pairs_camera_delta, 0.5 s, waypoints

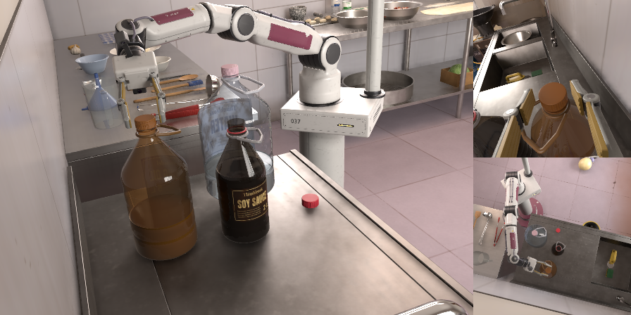R -197 -89 1020, 25 75 -61, -97 18 -17, 60. Camera 674, -8 -90 -44

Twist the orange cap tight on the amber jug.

position x=+0 y=+0 z=-1 rotation rx=+0.0 ry=+0.5 rz=+0.3 grip=-31
